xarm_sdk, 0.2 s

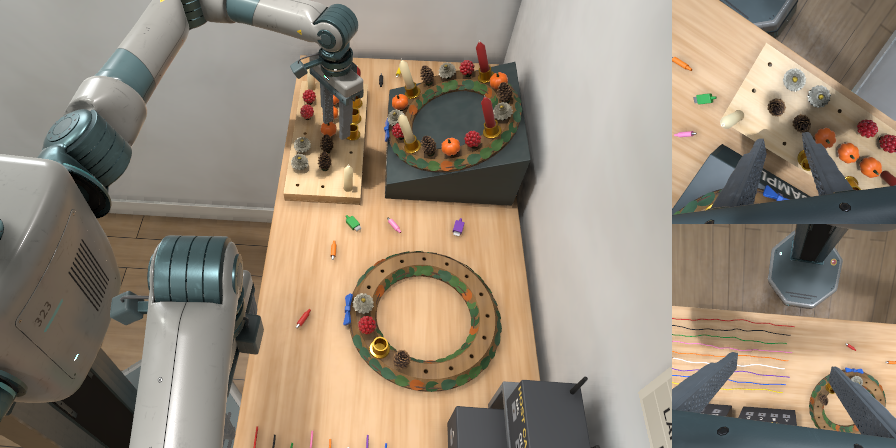R 412 -101 378, 0 0 -100, 0 100 0, 128. L 440 586 143, 0 -1 -100, -71 70 -1, 52. Base. Camera 578 -341 1091, -9 57 -82, 99 14 -1
right.set_servo_cartesian([412.1, -100.9, 377.8, -179.9, -0.1, -179.9])
right.set_gripper_position(850)
left.set_servo_cartesian([440.2, 585.8, 142.7, -179.6, -0.1, -134.8])
left.set_gripper_position(342)
base.move(0.0, 0.0, 0.0)

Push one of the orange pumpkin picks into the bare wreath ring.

right.set_servo_cartesian([412.2, -101.1, 377.7, -180.0, -0.2, -180.0])
left.set_servo_cartesian([415.6, 647.8, 138.3, -179.9, 0.1, -129.5])
base.move(-0.2, 0.2, 0.0)
